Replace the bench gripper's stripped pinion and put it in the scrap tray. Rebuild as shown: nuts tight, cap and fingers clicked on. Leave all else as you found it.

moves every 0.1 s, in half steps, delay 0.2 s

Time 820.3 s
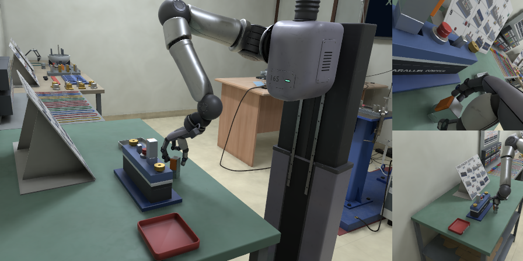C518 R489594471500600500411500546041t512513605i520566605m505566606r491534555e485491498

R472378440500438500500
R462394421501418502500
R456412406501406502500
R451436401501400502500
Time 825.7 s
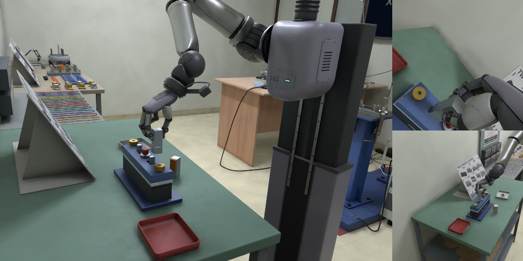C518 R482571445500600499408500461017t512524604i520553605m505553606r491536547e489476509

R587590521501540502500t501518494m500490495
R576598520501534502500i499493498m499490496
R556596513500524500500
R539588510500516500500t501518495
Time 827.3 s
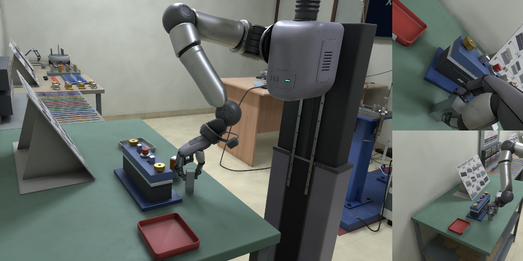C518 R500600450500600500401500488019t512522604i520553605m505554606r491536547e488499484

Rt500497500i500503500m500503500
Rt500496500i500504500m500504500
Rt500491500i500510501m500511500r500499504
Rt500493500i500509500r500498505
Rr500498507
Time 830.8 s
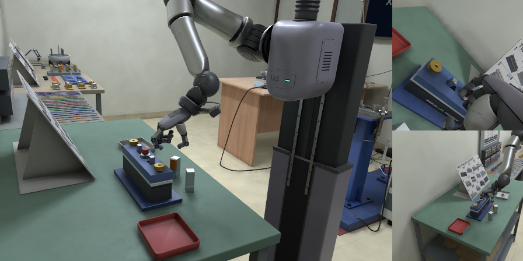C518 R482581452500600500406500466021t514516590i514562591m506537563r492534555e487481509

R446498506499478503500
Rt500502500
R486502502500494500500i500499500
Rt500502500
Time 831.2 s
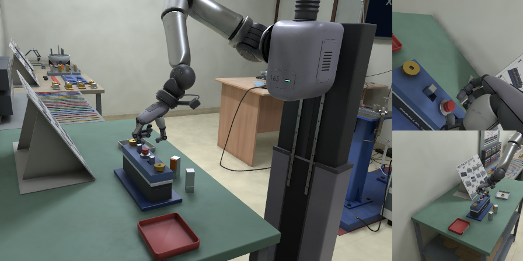C518 R470580453500600500413500451018t514518590i514558591m506537563r492534555e486480515

Ri500497499m500500499
R502498499i499500500m499500500
Rt500502500i500498500
R502504499t500501500i500501500
R502520499i500501500
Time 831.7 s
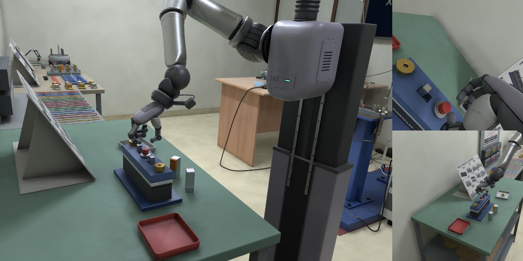C518 R469580454500600500413500451015t514520590i514557591m505537562r492534555e486480516

R501534497
R501540497e483536492
R504536498
R504524498
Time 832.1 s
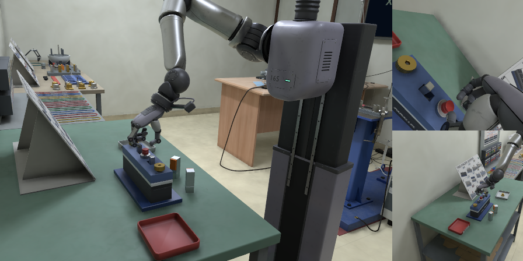C518 R469585453500600500413500451014t514521590i514558591m505537562r492534555e485483514

hold
hold
hold
hold
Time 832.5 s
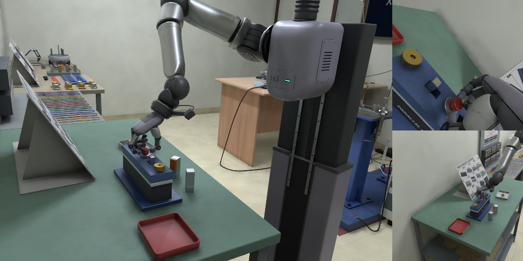C518 R469587453500600500413500451014t514521590i514558591m505537562r492534555e484486514

Rt500505500i500496500
hold
Ri500495500
R502498499i501495500
Ri501495500
Rt500499500i500498499
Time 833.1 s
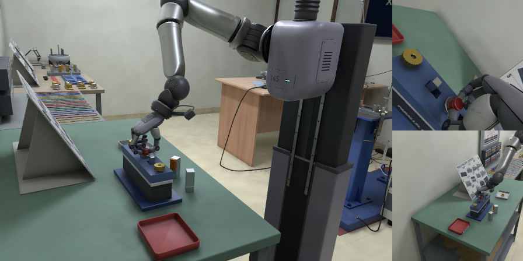C518 R469587453500600500413500451007t514525590i515553592m505537562r492534555e484486514

Rt501507496i501491495m501500498r500500498
Rt502515492i503485490m501500497
R503496501t503519490i504482488r500500497
R504490500m500500497
R504484498t503519490i504481488r500500498
R502480499t503519489m500500497r500500498
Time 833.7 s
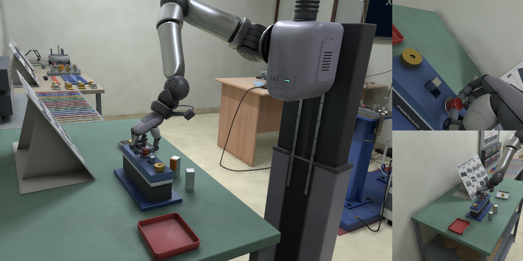C518 R469587453500600500413500451005t514527590i515552591m506537559r492534553e484486514

R504476498i504480487r500500498
hold
Rm500500498r500500498
hold
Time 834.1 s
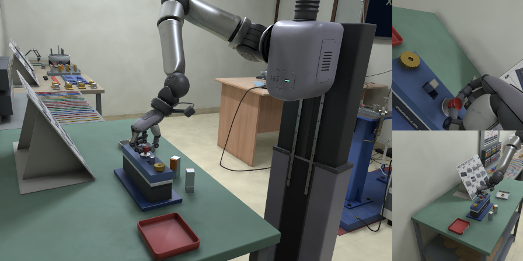C518 R470585453500600500413500451005t515527590i515552592m506537556r492534551e485484515

R500498500
Rm500501498r500501498
hold
R503494501t502516491i504483489
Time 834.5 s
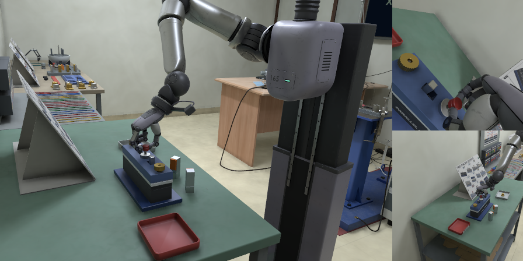C518 R469584453500600500413500451005t515527590i515552592m506537554r492534548e485484515

R502482506t501513493i502485491m500500499r500501499
R500470520t501510494i503488493
R498464546t501508495i502489494r500501500
R495470576t502507496i498491494r500501500
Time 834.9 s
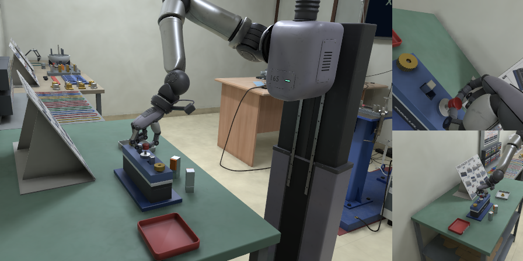C518 R469582455500600500413500451006t514527590i519551592m506538553r492535547e485482516

R493482605t502507497i498492495e522490612
R493502622t502507497i499493496e524510629
R494522629t501506498i500493497e526528632
R495544626i501494497
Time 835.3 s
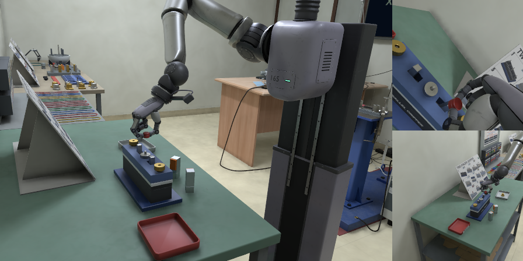C518 R467579469500600500413500451006t515526590i515551591m506538553r492536547e488480532

R497566616
R497586601
R498604581e506596571
R498610562e502606556
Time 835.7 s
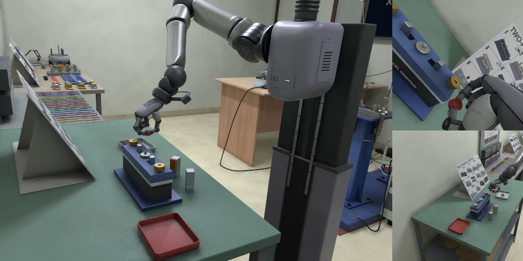C518 R466588488500600499413500451006t515526590i515551591m506538553r492536547e492488550

R498608542
R500594526i501494498
R502574514
R501556506
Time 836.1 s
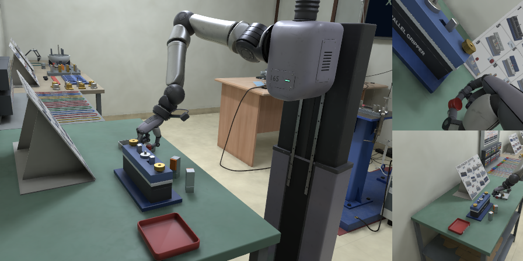C518 R466604496500600500413500450006t515526590i515551591m506538553r492536547e491504556

R501538502
R500524500
R501512497
hold
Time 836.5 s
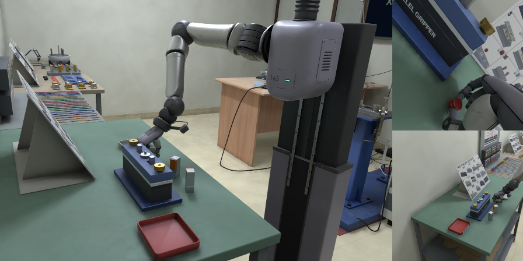C518 R466612497500600500413500451006t515526590i515551592m506538553r492536547e490509555

hold
R502500499
hold
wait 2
R502498499t500505498i501495497
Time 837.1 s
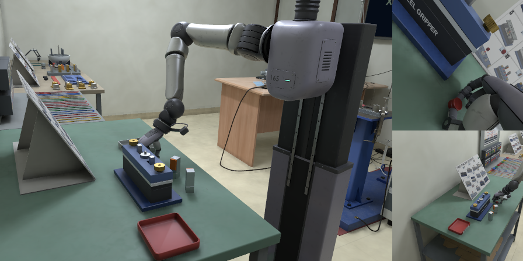C518 R466613496500600500413500451006t515526590i515551592m506538553r492536547e489510554

Rt500502499i500498499
Rt500499500i500501500
Rt500498500i500502500
Rt500496500i500503500
Rt500496500i500504500
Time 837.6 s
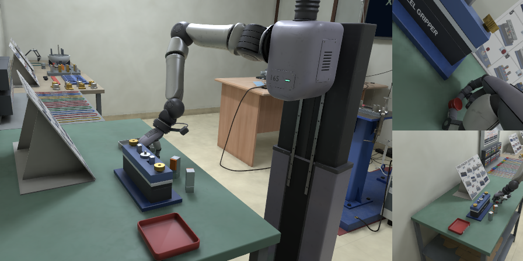C518 R466613497500600500413500451009t515524590i515553592m506538553r492536547e489509554

Rt499493500i499507500m500499504r500499503
Rt499496501m500500505r500499504
Rm500500505r500499504
R500490500m500500505r500499505
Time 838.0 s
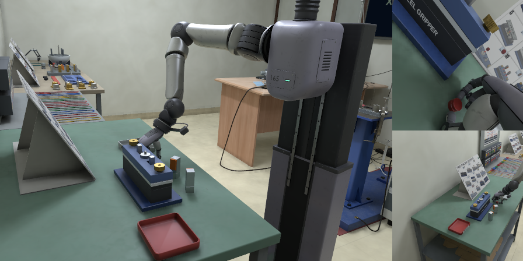C518 R466613497500600500413500451018t514518590i514559592m506537556r492535549e489509554

R500468500m500500504r500499504
R502448499m500499504r500499504e523476529
R501436497e525470528
R503442497e519466520
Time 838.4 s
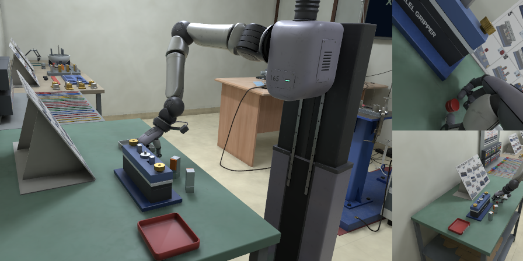C518 R465609497500600500413500451018t514518591i514560592m506537561r492534554e491508557

R503460497
R502480499
hold
hold
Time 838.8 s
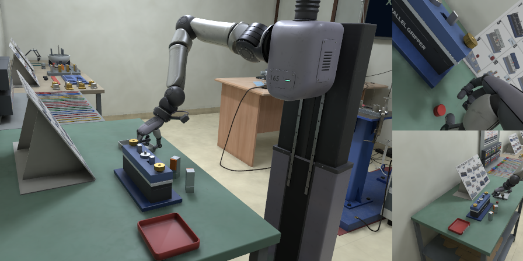C518 R466602496500600500413500451018t514518591i514560592m506536562r492534556e493503559

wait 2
Ri500501501
Rt500497505i499505507
Rt500488512i498515512
Rt502477512i499523510
Rt501477507i500521505
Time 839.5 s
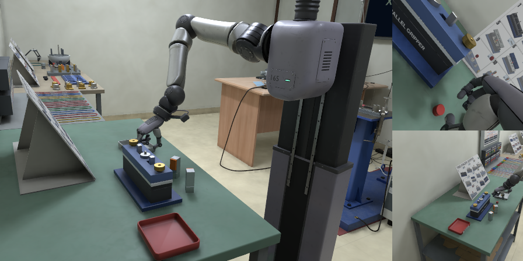C518 R466602497500600500413500451022t514516594i513564597m506536562r492534556e493503559

Rt498483501i501513500
hold
hold
hold
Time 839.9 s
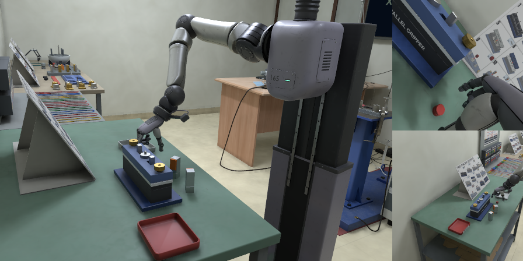C518 R466602497500600500413500451061t512490603i513589604m506536562r492534556e493503559

hold
R500476496t500506501i500488501
R501450493t501512501i500483501
R502418484t500514501i500485501
R505398472t500512500i500487500e512394462
R507392449t500512500i500493500e511394450
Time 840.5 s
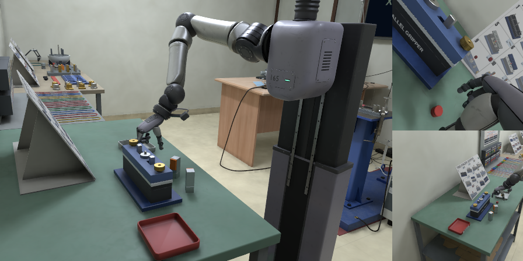C518 R466596496500600500413500451042t513500605i513574605m506536562r492534556e493496557

R508394427t500506500i500495500e507404434
R509412403t500505500i500498500e493424418
R512432384t500503500e480444402
R512458371t500504500
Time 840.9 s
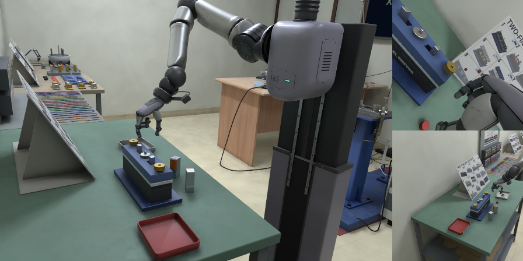C518 R466581488500600500413500451029t513510605i513566605m506536562r492534556e495481548

R514480366i500495500r500500499
R515498372i500499500r500500499
R513512383r500501500
R512520406r500500501
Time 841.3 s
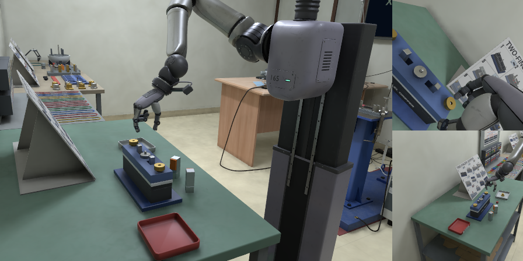C518 R468575467500600501413500451024t513514605i513563605m506536562r492534555e490476530

R509524429i500501500
R507518456
hold
hold
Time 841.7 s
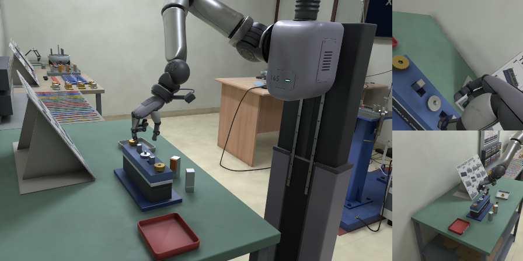C518 R469578455500600501413500451024t513514605i513565605m506536562r492534556e487478516

hold
hold
R502516499
R502532499
